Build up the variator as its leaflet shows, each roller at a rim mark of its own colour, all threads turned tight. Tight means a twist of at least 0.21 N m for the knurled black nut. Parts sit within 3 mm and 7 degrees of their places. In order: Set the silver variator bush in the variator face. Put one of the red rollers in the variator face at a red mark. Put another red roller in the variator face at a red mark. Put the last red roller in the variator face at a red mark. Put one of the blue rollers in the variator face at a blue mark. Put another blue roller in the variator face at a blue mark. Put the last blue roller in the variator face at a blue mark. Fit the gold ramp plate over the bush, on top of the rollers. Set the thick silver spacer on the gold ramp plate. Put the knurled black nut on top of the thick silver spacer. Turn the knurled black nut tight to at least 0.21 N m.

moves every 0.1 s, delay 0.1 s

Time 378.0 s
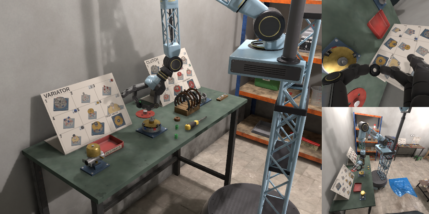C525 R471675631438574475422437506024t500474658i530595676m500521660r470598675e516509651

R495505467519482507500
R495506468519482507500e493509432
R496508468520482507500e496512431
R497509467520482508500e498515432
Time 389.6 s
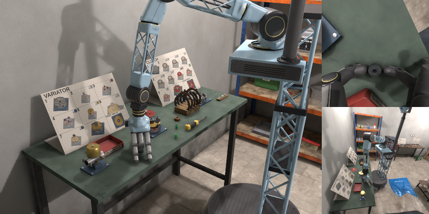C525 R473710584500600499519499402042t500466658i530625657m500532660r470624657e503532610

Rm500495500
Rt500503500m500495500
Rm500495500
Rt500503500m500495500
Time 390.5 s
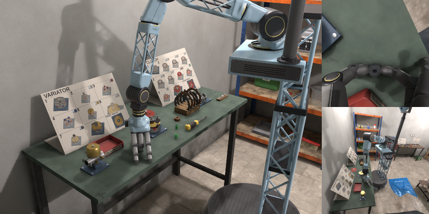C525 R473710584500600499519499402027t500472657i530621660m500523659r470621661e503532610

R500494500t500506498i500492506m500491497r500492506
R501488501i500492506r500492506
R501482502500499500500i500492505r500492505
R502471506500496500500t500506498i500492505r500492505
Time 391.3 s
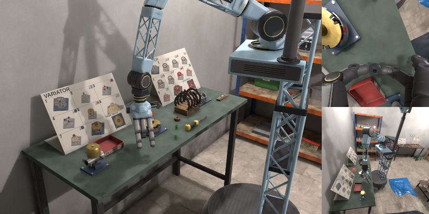C525 R475692592499600499532499405026t500473657i530602673m500522660r470602673e508518618

R516474551500476499500i500495502
R517482554500475499500i500496502r500498500
R516489554500475499500
R515497548500476500500r500498501
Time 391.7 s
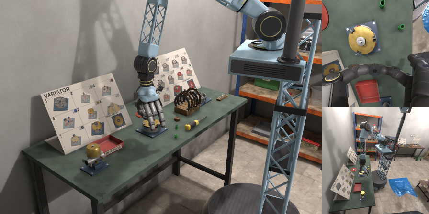C525 R482682612500600499562499422026t500473658i530596676m500522660r470598675e514507638

R513503541500479500500r500497501
R509510527500485500500
R505514516500492500500
R502511506500497500500
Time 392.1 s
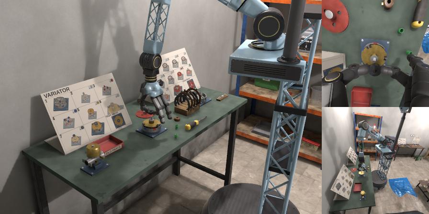C525 R487685627500600499581499441026t500473658i530595676m500522660r470595676e517507653

R501504502
hold
hold
hold
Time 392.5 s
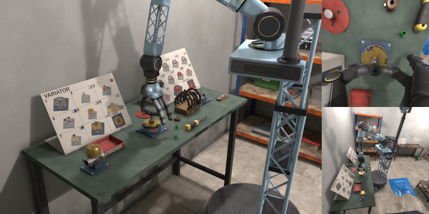C525 R487686628500600499581499442026t500473658i530594676m500522660r470594676e516509654

R500501500
R500503502
R501504502
R501504501
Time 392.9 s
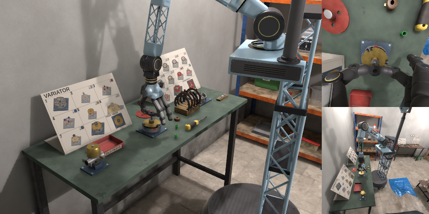C525 R487687628500600499581499442026t500473658i530594676m500522660r470594676e516509653

R501503500
R500502500
R500503500
R500504500
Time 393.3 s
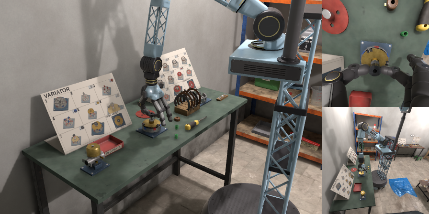C525 R487689628500600499581499442026t500473658i530594676m500522660r470594676e515510653

R500504500
R500504500
R501504501
R501504501
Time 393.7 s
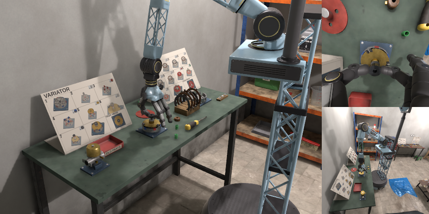C525 R487690628500600499581499442026t500473658i530594676m500522660r470594676e514511652

R500503500
R500503500
R500503500
R500502500
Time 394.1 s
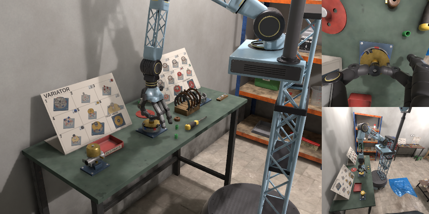C525 R487692628500600499581499442026t500473657i530594676m500522659r470594676e513513651

R500499500
hold
hold
hold
hold
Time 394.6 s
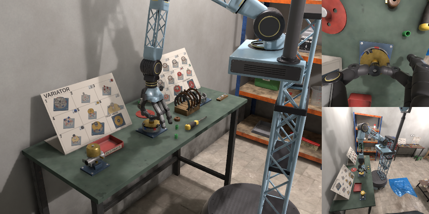C525 R487692628500600499581499442026t500473657i530594676m500522659r470594676e513513651

hold
R500500500501511500500
R500500500501525500500
R500500500501541500500
R500500500501551500500
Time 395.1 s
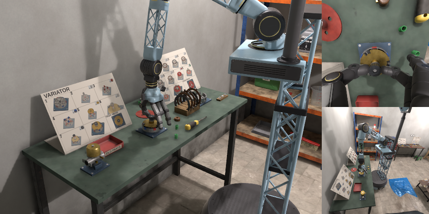C525 R487692628500600500566500425026t500473657i530594676m500522659r470594676e513512648

R500500500500557500500
R500500500500558500500
R500500501500558500500
R500500501501558500500
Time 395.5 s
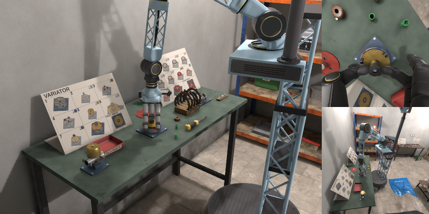C525 R487692628500600500493500400026t500473657i530594676m500523660r470594676e512511638

R500500501500558500500
R500500501500558500500
R500500501500558500500
R500500501500558500500
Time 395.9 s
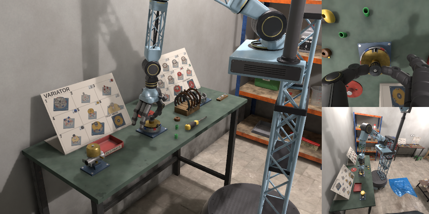C525 R487692628500600500422500438026t500474657i530594676m500523660r470594676e512510632

R500500501500558500500
R500500501500558500500
R500500501500558500500
R500500501500558500500
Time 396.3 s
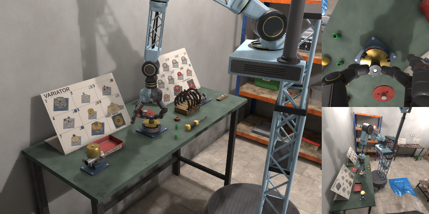C525 R486692628500600500401500515026t500474657i530594676m500523660r470594676e512510626

R500500502500558500500
R500500501500558500500
R501500501500558500500
R501500501500558500500
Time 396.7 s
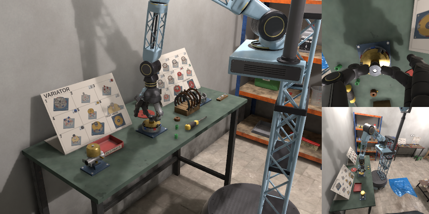C525 R486692628500600500444500583026t500473658i530594676m500523660r470594676e512511620

R501500501500558501500
R501500501500557501500
R501500501500557500500
R501500501500557500500
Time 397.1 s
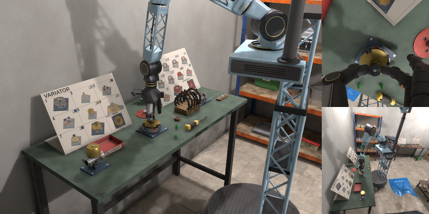C525 R486692628500600500522500598026t500473658i530594676m500522659r470594676e512511613

R501500500500556500500
R501500500500554501500e503508467
R500500500500551500500
R500500500501549500500
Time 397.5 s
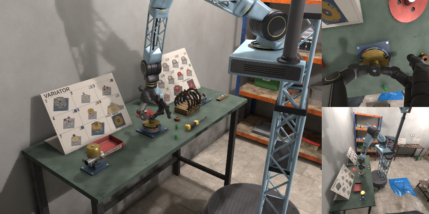C525 R487692628500600500585500553026t500473658i530594676m500522659r470594676e512514601

R500500500500540500500
R500499500500522500500
R500500501500507500500
hold
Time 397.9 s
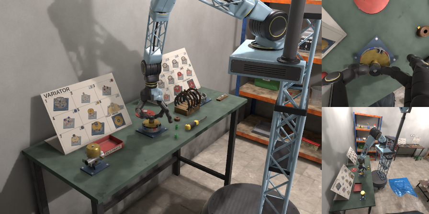C525 R487692628500600500599500510026t500473658i530594676m500522660r470594676e513517592

hold
R500500500500497500500t500504499m500492497
R500500500500493500500t500502499m500497499
R500500500500478500500t500499500m500500501
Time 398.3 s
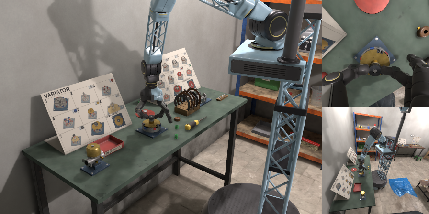C525 R487692628500600500599500513026t500473658i530594676m500522660r470594676e513517592

R500501500500462500500m500501500
R500501500500452500500t500499500
R500500500500449500500t500499500m500501499
R501500500500447499500t500497500m500502500
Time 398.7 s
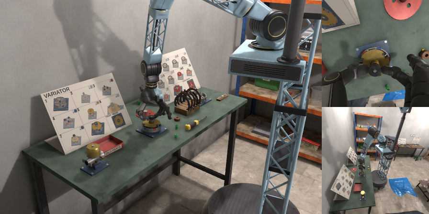C525 R487693628500600500579500561030t500472658i530594676m500524660r470594676e512515599

R501500500500445499500m500502500
R500500501499444500500t500497500
R499499501499444500500t500499500i500504498r500504498
R500499501499444500500t500501500i500516491m500501500r500515492
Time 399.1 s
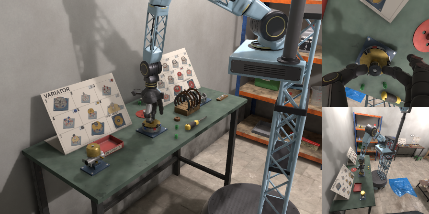C525 R487693628500600500514500599034t500469658i530595676m500526660r470594676e512512610

R500500499500444500500i500519489m500501500r500517491
R500500499500444500500i500519488r500516490
R500500500500444500500i500515490r500513491
R500500500500444500500i500511492r500512492
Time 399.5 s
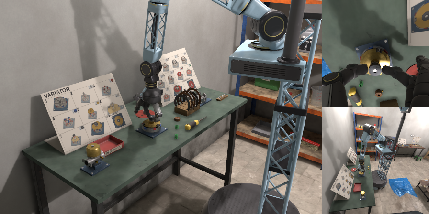C525 R487692628500600500438500579034t500470658i530615665m500527660r470612666e511511619

R500500500500444500500i500507494r500510493
R500500500500444499500r500506495
R501500500500444499500i500502498
R501500500500444500500r500501499
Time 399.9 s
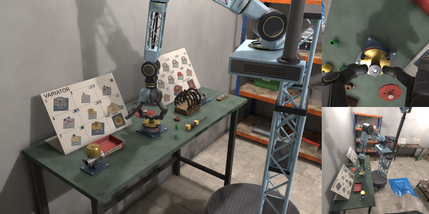C525 R487692628500600500401500511034t500470658i530621660m500527660r470623659e511511625

R500500500499444500500i500503497
R500499500500444500500i500505496r500503497
R500500500500444500500r500504497
R501500499500444500500i500504496
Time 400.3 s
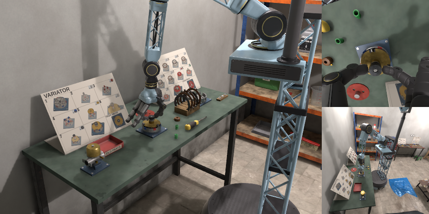C525 R487692628500600500423500436034t500470658i530623659m500527660r470622660e511511630

R501500500500445499500i500501499
R501500501500445500500r500501499
R500500500500444500500
R501500500500444500500
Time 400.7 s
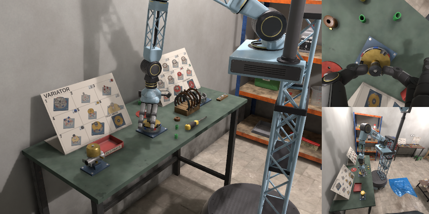C525 R487692628500600500491500400034t500470658i530625657m500527660r470625657e512511636

R501500500500444500500e501502519
R501500501499444500500
R500500501500444500500e502504526
R500500501500445500500e503505527
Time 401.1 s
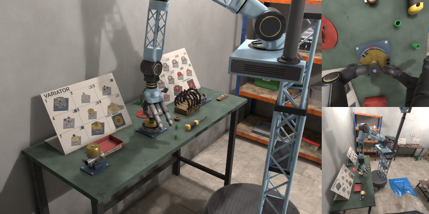C525 R487692628500600500566500424034t500470658i530625657m500527660r470624657e512512644

R500500500500446500500
R500500500500456500500
R500499501499476500500
hold
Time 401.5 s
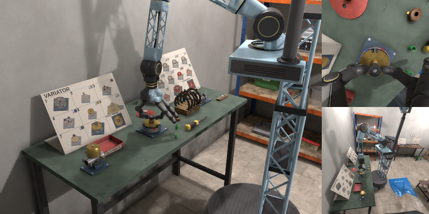C525 R487692628500600500599500483034t500470658i530625657m500527660r470624657e514514655

R500500499500500500500
hold
hold
R500500500500501500500t500502500m500499500
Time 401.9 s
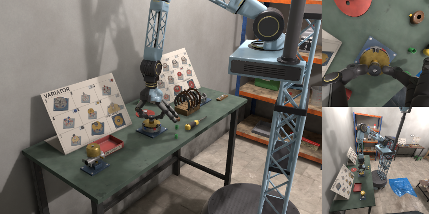C525 R487692628500600500599500485034t500470658i530625657m500527660r470624657e514515657

Rt500505500m500495500
R500500500500501500500
R501500500500505500500t500499500m500495500
R501500500500522500500t500499500m500499500
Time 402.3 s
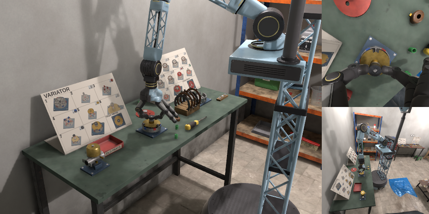C525 R487692628500600500599500483028t500473658i530625657m500524660r470624657e514515657

R501500500500541500500t500502499i500497502m500496498r500498502
R500500500500553500500t500506498i500493506m500493497r500493506
R499499499500556500500t500507497i500493506m500491496
R499499500500557500500i500492506r500492506
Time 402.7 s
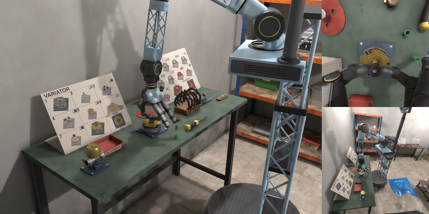C525 R487693628500600500574500432027t500472658i530621660m500523660r470621660e513513649

R499499500500557500500t500507497i500492506m500490496r500492506
R499499500501557500500i500492506r500492506
R499499500501556500500i500492505r500492505
R499499500500556500500i500492505r500492505
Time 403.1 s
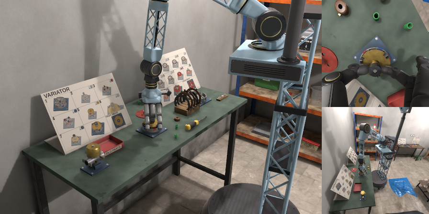C525 R487693628500600500502500400027t500473658i530612667m500523660r470612667e512511639

R499499501500556500500i500492505r500492505
R499499501500556500500i500492505r500492505
R499499501500556500500i500492504r500492504
R499499501500557500500
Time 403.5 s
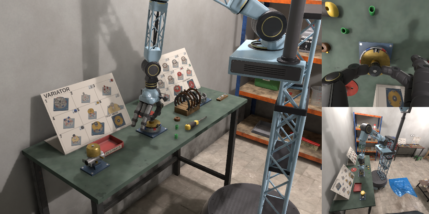C525 R487693628500600500430500429027t500473658i530602673m500523660r470602673e512511633

R500499502500557500500
R500499502500556500500i500496501r500496501
R500499502500556500500
R500499502500556500500
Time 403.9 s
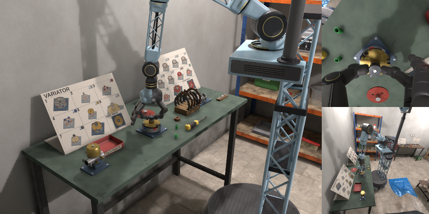C525 R486693628499600500400499501027t500473658i530596676m500523660r470596676e511511627

R501500502500556500500
R501500502500556500500
R501499502499557500500
R501499502499557500500
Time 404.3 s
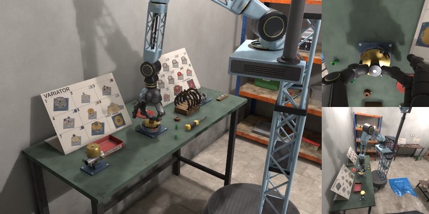C525 R486693628500600500431499572026t500473658i530594676m500522660r470594676e511511622

R501499501500556500500
R502500501500556500500
R502500501500556500500e501503475
R502499501499557500500
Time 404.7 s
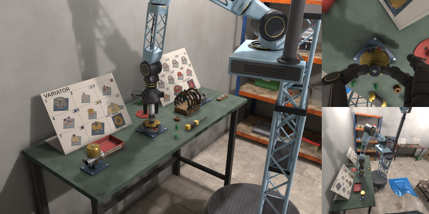C525 R487693628500600500504500600026t500472658i530594676m500522660r470594676e511512616

R501499500500556500500
R501499500500554500500
R501499500500552500500
R501499500500550500500
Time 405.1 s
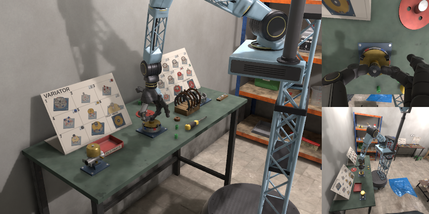C525 R487693628500600500573500568026t500472658i530594676m500522660r470594676e512514604

R500499499500549500500
R500499499500541500500
R500499500500523500500
hold
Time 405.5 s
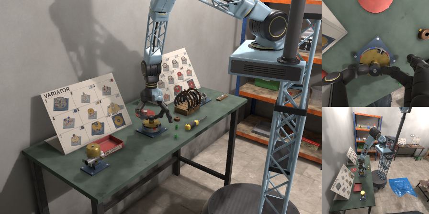C525 R487693628500600500599500512027t500473658i530594676m500522660r470594676e513517594

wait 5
R500498500
hold
hold
R500499500500498500500t500506497m500492496
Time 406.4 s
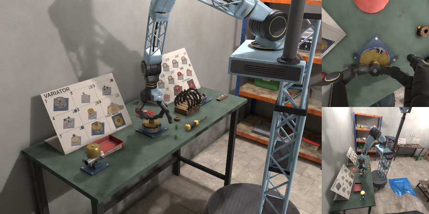C525 R487693628500600500599500511027t500473658i530594676m500522660r470594676e513517593

R500499500500494500500t500502499m500496499
R500499500500478500500t500499500m500500501
R500499501500462500500m500501500e498493517
R500499501500452500500t500499500
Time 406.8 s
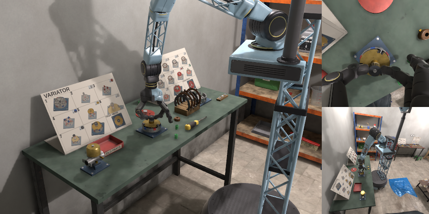C525 R487693628500600500597500523028t500472658i530594676m500523661r470594676e513517594

R500500500500449500500t500499500m500501499
R500500500500447500500t500498500i500504498m500503499r500504498
R500500501500446500500t500496500m500504500
R500499501499445500500t500497500m500503500
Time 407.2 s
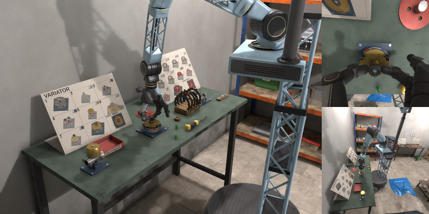C525 R487693628500600500559499581031t500471658i530595676m500525661r470595676e512514604

R500499500499444500500
R500500500500443500500t500501500i500510495r500510495
R500500500500444500500i500514492r500514492
R500500500500444499500t500502500i500519488r500520488
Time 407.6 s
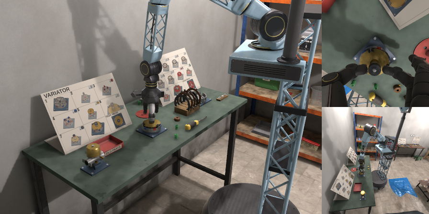C525 R487693628500600500484500599036t500468658i530599673m500528661r470600673e511511616

R500500500500444499500r500517489
R500500500500444500500i500509494r500512491
R500500500499444500500i500506496r500506495
R500500500499444500500i500505496r500503497
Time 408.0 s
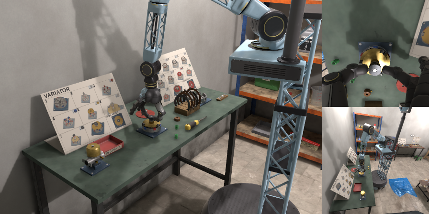C525 R486693628500600501418500557034t500470658i530618662m500528661r470621660e511511622

R501500500500444500500i500505496
R501500500500444500500
R501500499500444499500r500501499
R500500500500444499500
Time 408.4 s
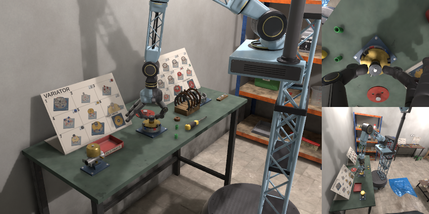C525 R487693628500600500402500481034t500470658i530624657m500528661r470624657e511511628

R500500500500444500500
R500499500500445500500
R501499500500445500500
R500500500500444500500
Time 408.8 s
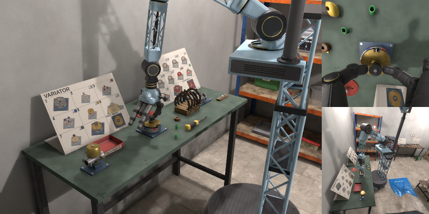C525 R487693628500600500445500417034t500470658i530625657m500528661r470624657e511511633

R501500500499444500500
R501500500500444500500
R501500501500444500500e501502518
R500500500500444500500
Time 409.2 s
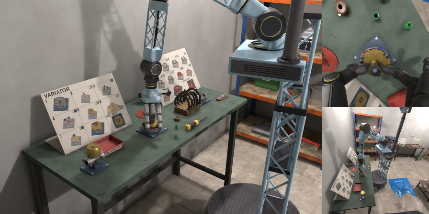C525 R487692628500600500521500402034t500470658i530625657m500528661r470625657e512511640

R500500501500444500500
R501500501499445500500e503506529
R501500500499446500500
R500500500500456500500
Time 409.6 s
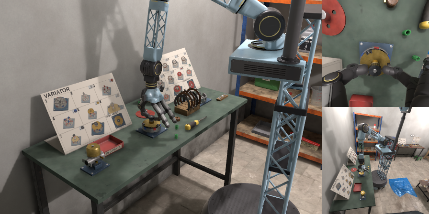C525 R487693628500600500585500447034t500470658i530625657m500528661r470625657e513513649

R500500500500476500500
hold
hold
hold
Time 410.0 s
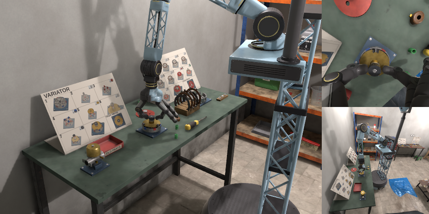C525 R487693628500600500599500485034t500470658i530625657m500528661r470625657e514515656

hold
R500500500500500500500
Rt500503500m500496500
R500499500500501500500t500505500m500494500
hold
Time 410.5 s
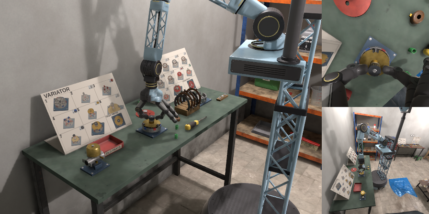C525 R487693628500600500599500485034t500470658i530625657m500527661r470625657e514515656

R501500500500501500500t500499500m500494500
R501500500500511500500t500500499i500499501m500497499r500500501
R500500500500530500500t500503498i500495504m500494497r500495504
R499500500500547500500t500507497i500493506m500492495r500493506
